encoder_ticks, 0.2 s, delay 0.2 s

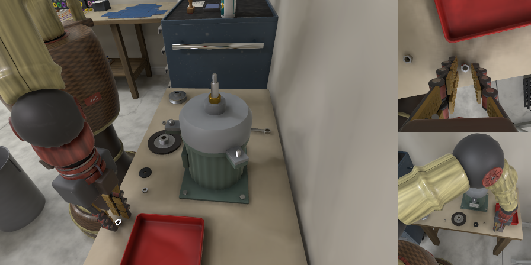R joints 24 41 30 83 0 24 -40, 575 -240 747, 1 0 -100, 28 -96 1, 22. Torso joints 254. Camera 881 -316 1191, -45 60 -66, 83 55 -6
2320,2520,2390,2995,2050,2326,1588,22,254

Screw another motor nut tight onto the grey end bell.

2320,2530,2389,2987,2052,2328,1590,9,254
